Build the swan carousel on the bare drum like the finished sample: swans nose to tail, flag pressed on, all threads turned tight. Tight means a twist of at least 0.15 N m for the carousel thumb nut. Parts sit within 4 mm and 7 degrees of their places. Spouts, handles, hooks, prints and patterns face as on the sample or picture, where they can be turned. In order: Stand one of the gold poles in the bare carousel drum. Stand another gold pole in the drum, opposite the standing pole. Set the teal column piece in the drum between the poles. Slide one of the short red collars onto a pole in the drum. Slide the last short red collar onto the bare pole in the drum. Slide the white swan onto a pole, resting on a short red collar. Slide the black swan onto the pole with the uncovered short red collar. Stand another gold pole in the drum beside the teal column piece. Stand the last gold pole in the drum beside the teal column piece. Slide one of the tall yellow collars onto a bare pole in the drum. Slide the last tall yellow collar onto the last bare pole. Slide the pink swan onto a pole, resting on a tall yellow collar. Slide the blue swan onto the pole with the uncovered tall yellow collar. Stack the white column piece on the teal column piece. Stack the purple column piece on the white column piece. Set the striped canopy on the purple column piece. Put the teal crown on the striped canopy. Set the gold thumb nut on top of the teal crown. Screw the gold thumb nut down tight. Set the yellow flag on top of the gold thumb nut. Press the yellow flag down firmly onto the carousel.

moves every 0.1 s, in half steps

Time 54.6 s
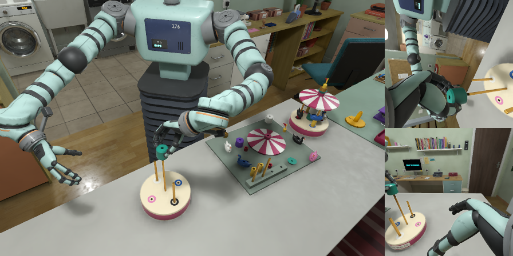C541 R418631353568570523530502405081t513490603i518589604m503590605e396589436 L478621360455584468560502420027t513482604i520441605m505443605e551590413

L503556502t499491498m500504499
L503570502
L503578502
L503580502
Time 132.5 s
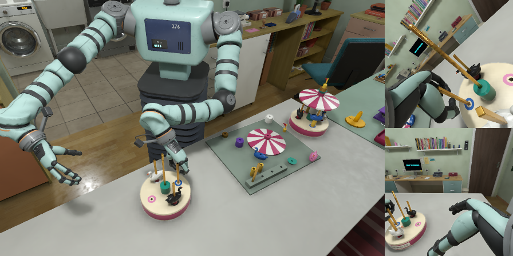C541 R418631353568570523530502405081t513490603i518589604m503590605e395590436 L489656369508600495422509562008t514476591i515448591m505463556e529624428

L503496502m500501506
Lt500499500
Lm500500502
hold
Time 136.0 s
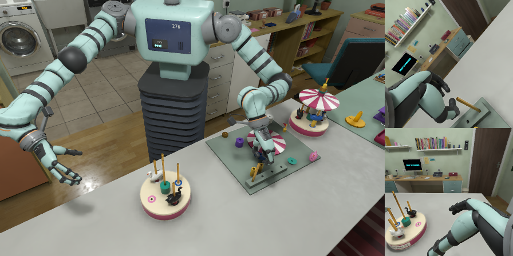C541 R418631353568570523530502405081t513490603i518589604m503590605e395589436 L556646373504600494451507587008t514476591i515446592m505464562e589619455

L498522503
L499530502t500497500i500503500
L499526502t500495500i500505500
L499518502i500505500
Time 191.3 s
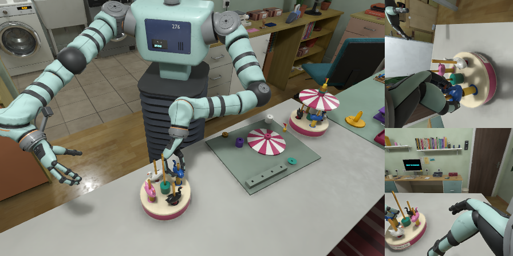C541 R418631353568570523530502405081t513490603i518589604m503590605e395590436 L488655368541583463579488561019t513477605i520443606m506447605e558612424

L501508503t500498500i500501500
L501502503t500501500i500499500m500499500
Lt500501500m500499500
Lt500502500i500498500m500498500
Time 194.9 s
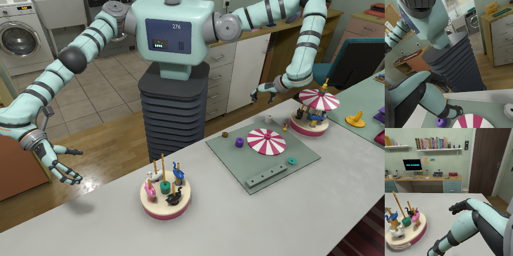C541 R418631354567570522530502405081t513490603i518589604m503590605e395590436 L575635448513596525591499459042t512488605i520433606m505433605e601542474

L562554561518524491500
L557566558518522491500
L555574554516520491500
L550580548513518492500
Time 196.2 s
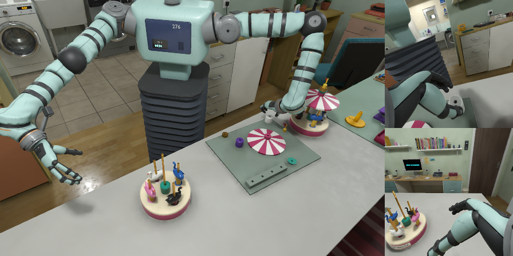C541 R418631354568570523530502405081t513490603i518589604m503590605e395590436 L594665466529588537579500438042t512488605i520433606m505433605e607565468

L502510501
L502518501
L501524503t500495500i500503500m500503500
L499522502t500493500i500506500m500505500
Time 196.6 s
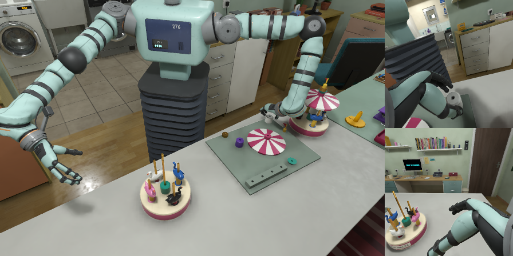C541 R418631354568570523530502405081t513490603i518589604m503590605e395590436 L595669466529588537579500438041t513487605i520433606m505433605e608569467

L499518502
L498510503t500494500i500507500m500505500
L498502503t500495500i500507500m500505500
Lt500495500i499507500m500505500
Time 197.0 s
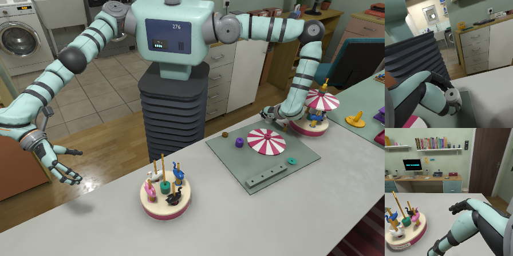C541 R418631354568570523530502405081t513490603i518589604m503590605e395590436 L594672466529588537579500438028t513481605i521440606m505439605e608572467

Lt500499500i499503500m501500500
Lt500494498i499504499m500501499
Lt501489497i499505498m500503498
L501496503
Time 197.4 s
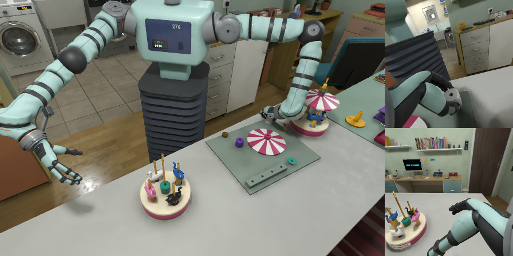C541 R418631354568570523530502405081t513490603i518589604m503590605e395590436 L595672466529588537579500438026t512480605i520442606m505440605e608572467

L499484502i499506498m500504499
L497466501
L487436494496496499500
L477412484491492499500
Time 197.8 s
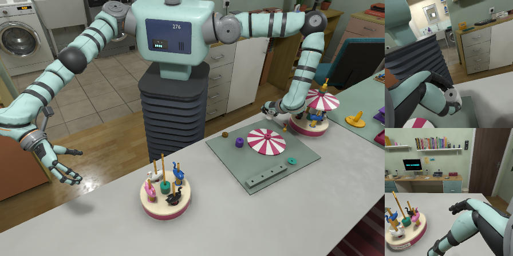C541 R418631354567570523530502405081t513490603i518589604m503590605e395590436 L593662464529589535580498440026t512480604i520442605m505440605e607564468

L461408472487486498500
L449412458483482496500
L442416454482480495500
L440418453479480495500
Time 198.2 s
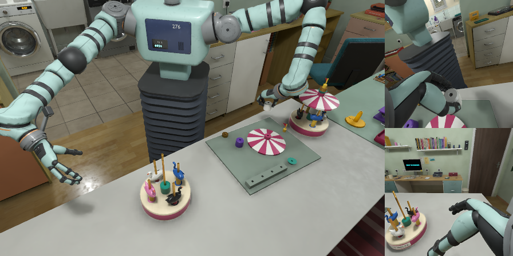C541 R418631354568570523530502405081t513490603i518589604m503590605e395590436 L582644455528592527587488451026t512480604i520442605m505440605e603547472

L441420451481480497500
L441420451482480495500
L439418451483480493500
L437420450484480494500
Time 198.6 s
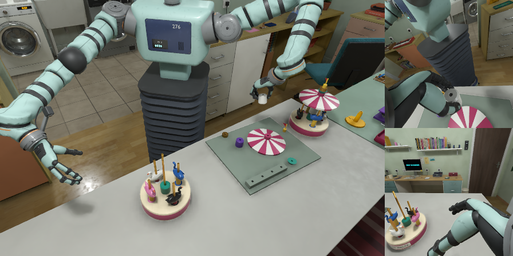C541 R418631354568570523530502405081t513490603i518589604m503590605e395590436 L569626443530594518592477467026t512480604i520442605m505440605e598536477

L435426446484478494500
L433436443484478494500
L425458435486476493500
L419480431488474492500
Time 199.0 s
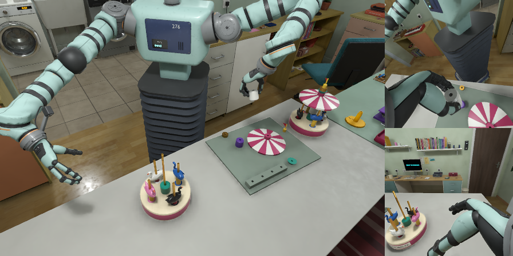C541 R418631354568570522530502405081t513490603i518589604m503590605e395590436 L554615429533593514594469485026t512480604i520442605m505440605e599539474

L418492428492472494500e538650408
L418496425492470497500
L413496425494470498500
L411496425496468499500
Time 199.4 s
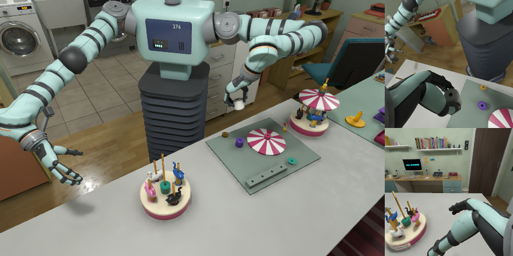C541 R418631353567570523530502405081t513490603i518589604m503590605e395590436 L537615413533593518594466507026t512480604i520442605m505440605e602568453

L411496425499468502500
L412496426501468506500
L415496429503468509500
L418498428504468512500
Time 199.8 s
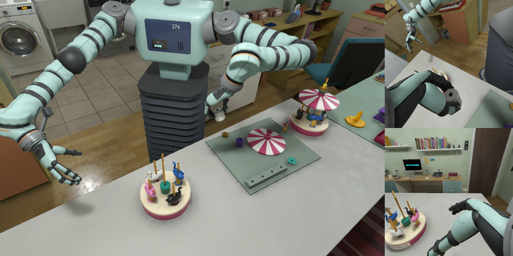C541 R418631353568570522530502405081t513490603i518589604m503590605e395590436 L518615396523593527591469529026t512480604i520442605m505440605e590578434

L421498427503466517500
L421498427504466519500
L423498431505468521500
L427498434504468522500
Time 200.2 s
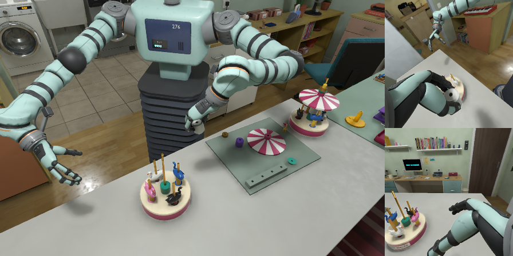C541 R418631353567570522530502405081t513490603i518589604m503590605e395590436 L501615381503594535585479549026t512480604i520442605m505440605e577583423

L427498436502468523500
L429498438502470526500
L430498439501472527500
L434498441499472526500
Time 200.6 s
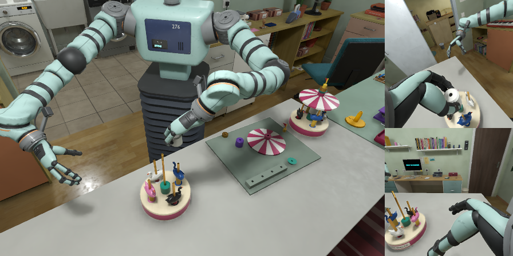C541 R418631353568570522530502405081t513490603i518589604m503590605e395590436 L485615366478591535575493566026t512480604i520442605m505440605e565589417

L446498454498478521500
L462498470499484516500
L480498487
L492498497498496503500
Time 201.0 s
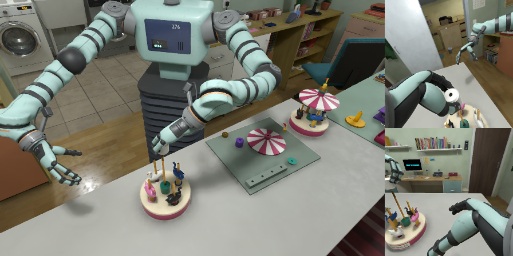C541 R418631353568570523530502405081t513490603i518589604m503590605e395590436 L478615360466588533568499573026t512480604i520442605m505440605e559592415

hold
hold
L499502502499500494500
L497508501498500492500
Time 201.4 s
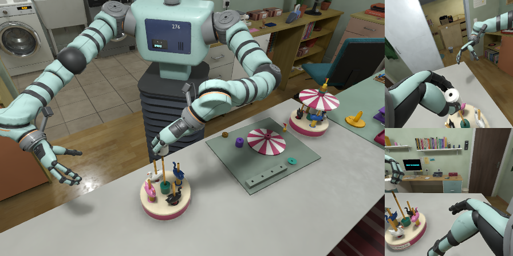C541 R418631353568570523530502405081t513490603i518589604m503590605e395590436 L478616360468589532568498573026t512480604i520442605m505440605e558592415

L496510502499500494500
L498514503501500498500
L501520503
L501526503
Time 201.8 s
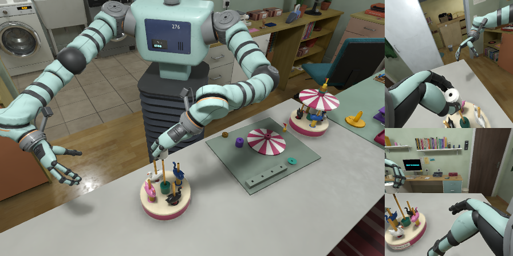C541 R418631353568570523530502405081t513490603i518589604m503590605e395590436 L478620360469590532568497573026t513480604i520442605m505440605e557593415

L501540503
L501558503i500505499
L501572503
L502578501
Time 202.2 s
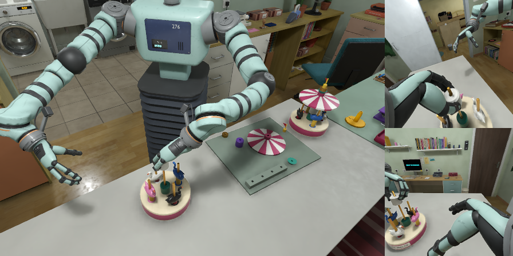C541 R418631353568570522530502405081t513490603i518589604m503590605e395590436 L478634360469590532568497573026t513480605i521442605m505440605e556600417

L502576501
L502572501
L501560503
L502548501
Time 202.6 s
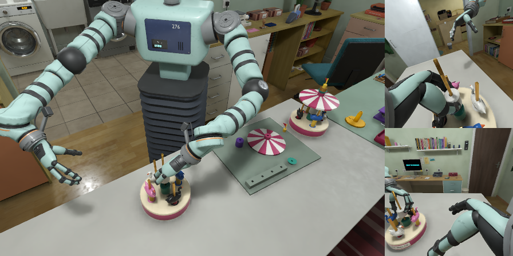C541 R418631353568570523530502405081t513490603i518589604m503590605e395590436 L478650360469589532568497573026t513480605i521442605m505440605e554608420

L502534501
L501522503t500493499i499504500m500503500
L499510502t500497500i500501500m500501500
L500502500t500501500i500499500m500499500
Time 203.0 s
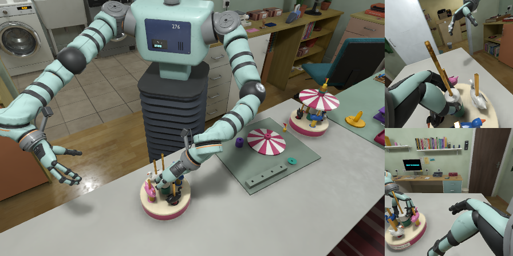C541 R418631353568570523530502405081t513490603i518589604m503590605e395590436 L478655360469590532568497573027t513481605i521442606m505440605e552610421

Lt500501500
L501498503t500501500i500498500m500497500
L501498503t500502500i500497500m500497500
Lt499506500i500493500m500494500
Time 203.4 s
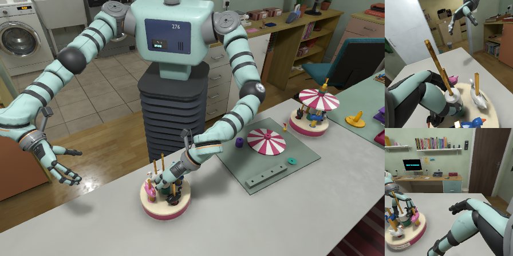C541 R418631353568570523530502405081t513490603i518589604m503590605e395590436 L478655360469590532568497573032t514483605i521439606m505437605e552610421

Li499494500m500496500
hold
Lt500501500
L501494503
L501482503
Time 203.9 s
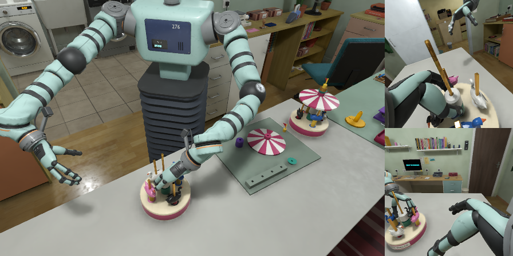C541 R418631353568570523530502405081t513490603i518589604m503590605e395590436 L478655360469590532568497573041t513488605i520434606m505434605e552610421

L501466503
L501434503
L498406503t500501500i500499500m500499500
L501392503
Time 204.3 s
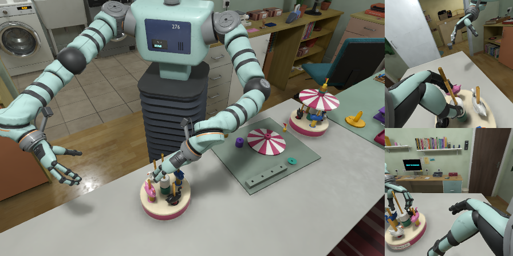C541 R418631353568570523530502405081t513490603i518589604m503590605e395590436 L478642360469590532568497573041t513487605i520434606m505434605e555605419

L501388503
L501396503
L504408508
L522438522500502500500
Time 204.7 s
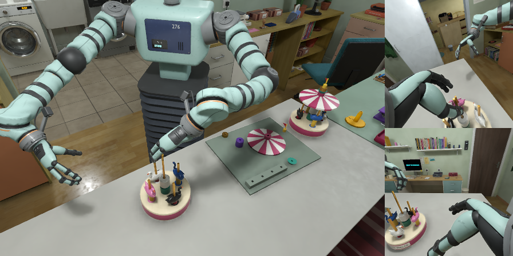C541 R418631353568570523530502405081t513490603i518589604m503590605e395590436 L478620360469590532568497573042t513488605i520433606m505433605e558593415

L542468538500504500500
L564486555502506501500
L580494568502506501500
L585498574501506503500
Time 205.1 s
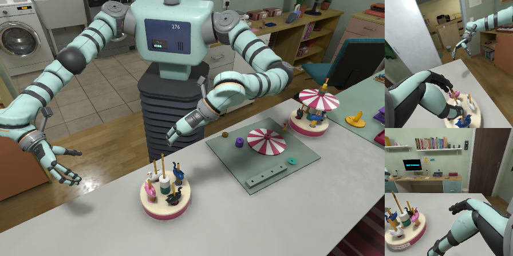C541 R418631353568570523530502405081t513490603i518589604m503590605e395590436 L491615371470590532570498571042t513488605i520433606m505433605e573592422

L585500574501506503500
L585500574502506501500
L583500573503508499500
L583500573502508501500e565484575
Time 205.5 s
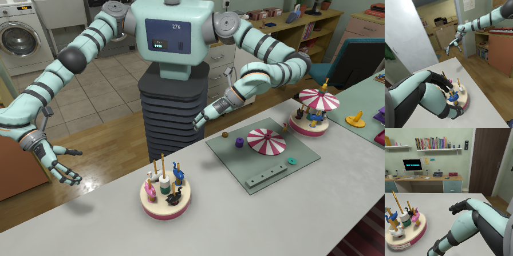C541 R418631353568570523530502405081t513490603i518589604m503590605e395590436 L510616387470590533573499568042t513488605i520433606m505433605e592589438

L582506572502506501500
L578526570502506501500
L573548564502506501500
L566564559502506501500
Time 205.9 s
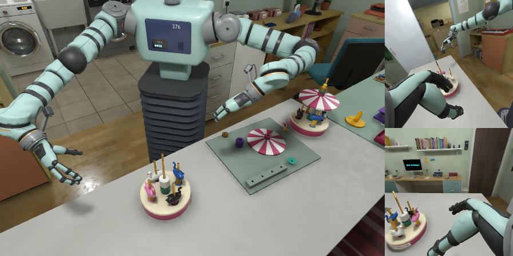C541 R418631354568570523530502405081t513490603i518589604m503590605e395590436 L526621402470589535576500565042t513488605i520433606m505433605e604585457

L561574556
L561578553503504499500
L559576552503506499500
L559576552500506500500
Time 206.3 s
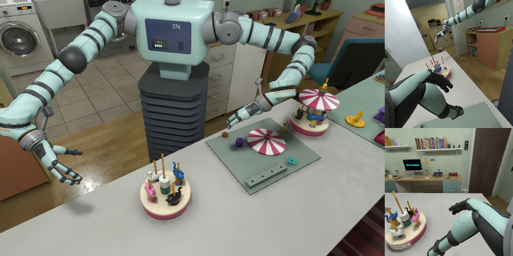C541 R418631354568570523530502405081t513490603i518589604m503590605e395590436 L540638413471588537578500563042t513488605i520433606m505433605e608588472

L556578552
L549584545500504500500
L537584535
L520570521
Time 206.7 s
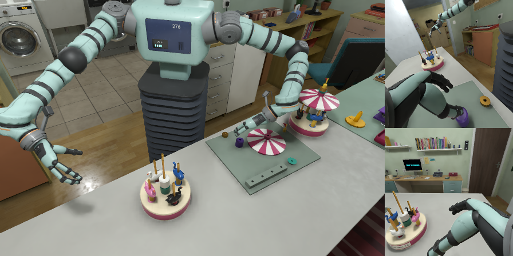C541 R418631354568570522530502405081t513490603i518589604m503590605e395590436 L551657423471588537580501561042t513488605i520433606m505433605e608597483

L506550509
L498524503
hold
hold
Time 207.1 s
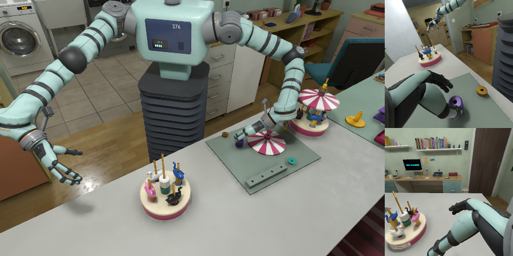C541 R418631354568570523530502405081t513490603i518589604m503590605e395590436 L552664424471588537580500560042t513488605i520433606m505433605e607602484

hold
L501502503
L499510504
L498520503
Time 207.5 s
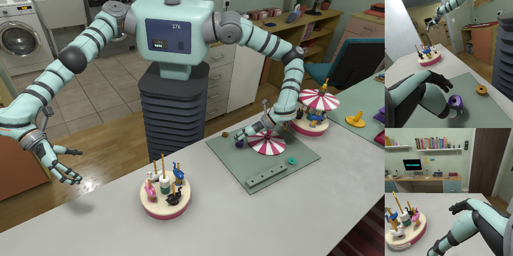C541 R418631354568570522530502405081t513490603i518589604m503590605e395590436 L552666424471588537580500560042t513488605i520433606m505433605e606603484

L499526502t500497500i500503500m500503500
L501522503t500495500i500505500m500505500
L499516502t500495500i500505500
L499508502t500495500i500506500m500505500
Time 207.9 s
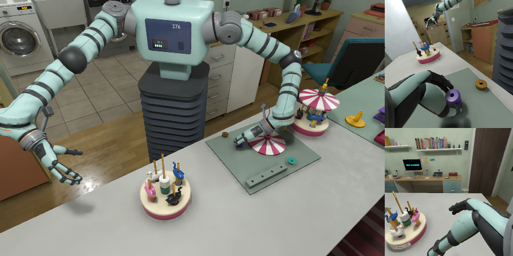C541 R418631354568570523530502405081t513490603i518589604m503590605e395590436 L552671424471588537580500560035t513485605i520437606m505437605e605607484

L498502503t500495500i500506500m500505500
Lt500495500i500506500m500505500
Lt500499500i500501500m500505500
Lt500496499i499502499m500501500
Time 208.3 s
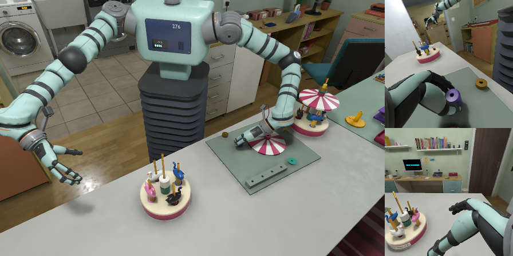C541 R418631354568570522530502405081t513490603i518589604m503590605e395590436 L552672424471588537580500560028t513482605i521441606m505441606e605607484

L499498502t500492498i499504499m500502499
L499496502t500489498i499505499
L499484502t500490498m500503499
L497466501i500506499m500504499
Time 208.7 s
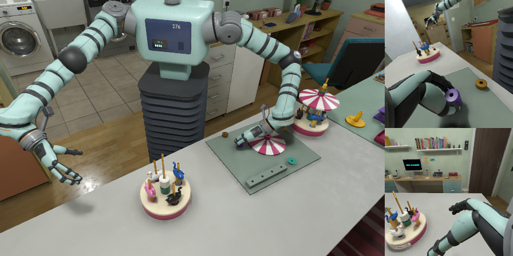C541 R418631354568570523530502405081t513490603i518589604m503590605e395590436 L552671424471588537580500561027t513481605i520441606m505441605e605606484

L489438495
L477414484
L461410472
L449414461
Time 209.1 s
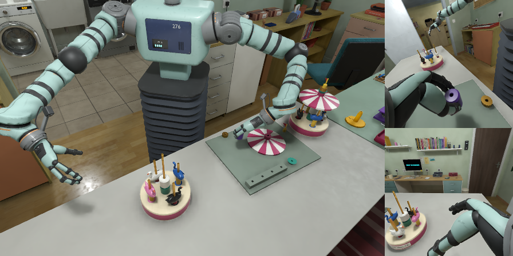C541 R418631354568570522530502405081t513490603i518589604m503590605e395590436 L547655420472589537580500560027t513481605i521442606m506441605e608597480

L442418454
L440418453
L440420453
L440420453
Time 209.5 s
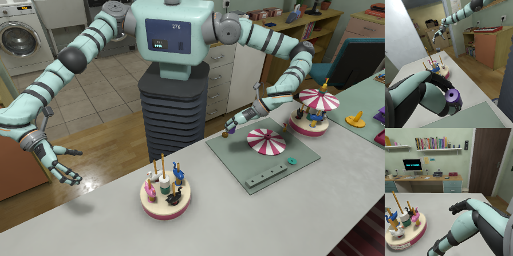C541 R418631353567570523530502405081t513490603i518589604m503590605e395590436 L535638409472588537580500560027t513481605i521442606m506441605e606591466

L440420453
L440422453
L437426450
L434432448
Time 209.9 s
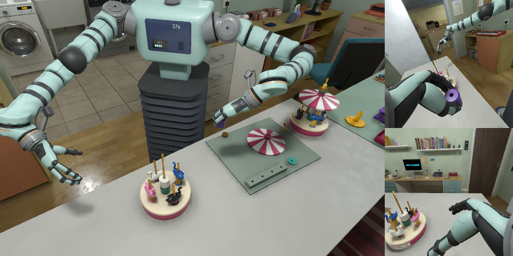C541 R418631353567570522530502405081t513490603i518589604m503590605e395590436 L522621398472588538580500560027t513481605i521442606m506441605e600589450

L427454441
L421474435
L417488434t502491498
L415496433
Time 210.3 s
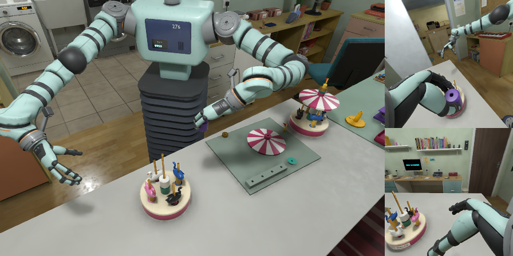C541 R418631353567570522530502405081t513490603i518589604m503590605e395590436 L505615383472588538580499560027t513481605i521442606m506441605e585591432

L416498431
L418498432
L418498435
L423498439
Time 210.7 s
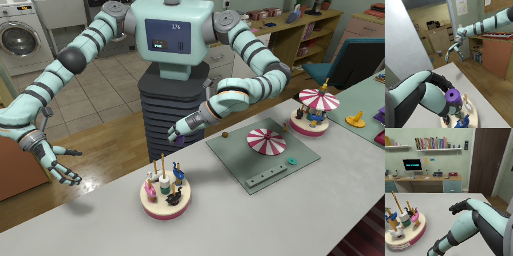C541 R418631353568570522530502405081t513490603i518589604m503590605e395590436 L487615367472588538580499560027t514481605i521442606m506441605e565592418

L442500454
L462500470
L485498487
L498498499
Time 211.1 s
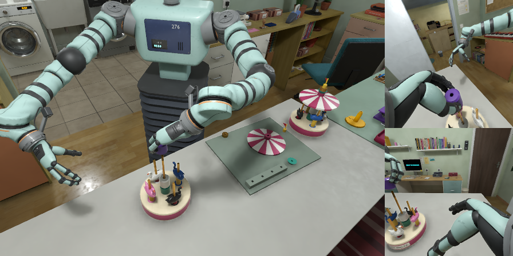C541 R418631353568570523530502405081t513490603i518589604m503590605e395590436 L477615359472588538580500560027t514481605i521442606m506441605e553591413

hold
hold
L501504503499500497500
L501510503502500494500
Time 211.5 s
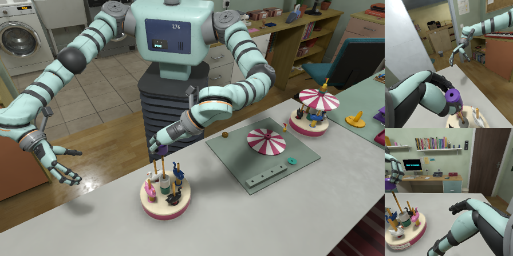C541 R418631353568570523530502405081t513490603i518589604m503590605e395590436 L478616359472589537580499560027t514481605i521442606m506441605e553591413

L501512503502500494500
L501512503
L501518503
L501526503
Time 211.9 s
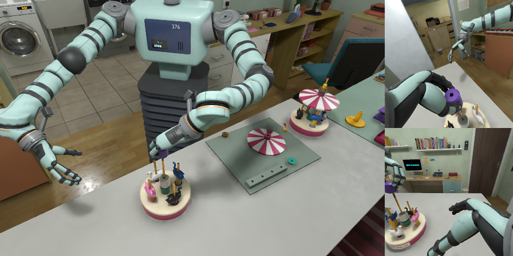C541 R418631353568570523530502405081t513490603i518589604m503590605e395590436 L478620359475589538580497560027t514481605i521442606m506441605e552592413

L501542503
L501558503
L501568503
L501568503
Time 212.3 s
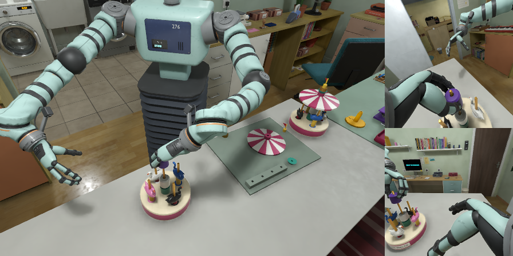C541 R418631353568570523530502405081t513490603i518589604m503590605e395590436 L478632359475589538580497560027t514481605i521442606m506442605e551598415

L501560503
L502548501
L501534503
L502522504t499493499i499504499m500503499
